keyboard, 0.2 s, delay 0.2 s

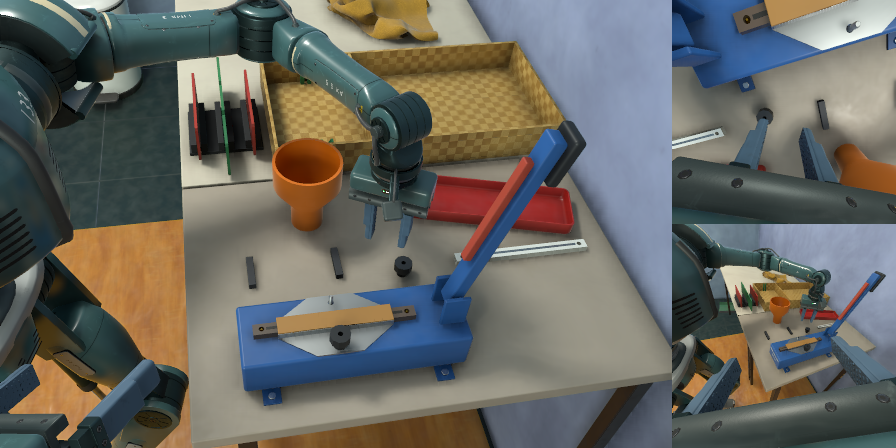R -181 488 273, 32 39 87, 91 -37 -17, 110. L 105 745 669, 1 100 -1, -95 1 33, 39. Base. Camera 847, 3 74 68, 100 -4 0

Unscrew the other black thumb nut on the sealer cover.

L> a12 r2 s17 e14
